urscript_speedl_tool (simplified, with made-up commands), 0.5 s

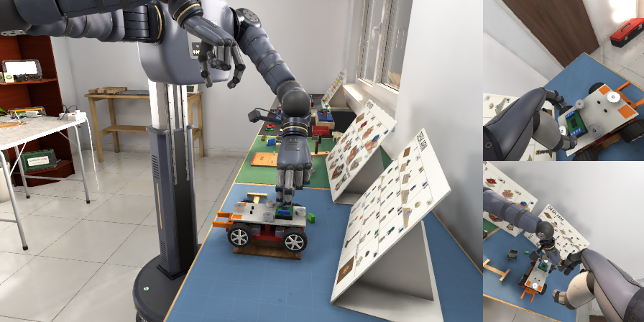R -47 74 744, 0 100 0, 96 -1 -27, 37, tips 15 21 124, 24 73 125, 6 73 125, -10 40 66, -22 39 60. L 102 329 697, 1 100 -3, 19 2 98, 62, tips 15 -8 125, 23 -85 125, 6 -85 126, -10 -41 65, -21 -39 59. Base. Camera 1216, 0 33 94, 100 0 0

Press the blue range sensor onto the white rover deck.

right: speedl(in_tool([0.000, 0.000, 0.000, 0.00, 0.00, 0.00]), a=5)
right: rq_move(156)
right: set_thumb([0.000, 0.000, 0.000])
right: set_index([0.000, 0.000, 0.000])
right: set_middle([0.000, 0.000, 0.000])
right: set_ring([0.000, 0.000, 0.000])
right: set_little([0.000, 0.000, 0.000])
left: speedl(in_tool([-0.012, 0.045, -0.022, 0.00, 0.00, 0.00]), a=5)
left: rq_move(89)
left: set_thumb([0.000, 0.000, 0.000])
left: set_index([0.000, 0.000, 0.000])
left: set_middle([0.000, 0.000, 0.000])
left: set_ring([0.000, 0.002, 0.001])
left: set_little([0.000, 0.000, 0.000])
set_base([0.000, 0.000, 0.000])
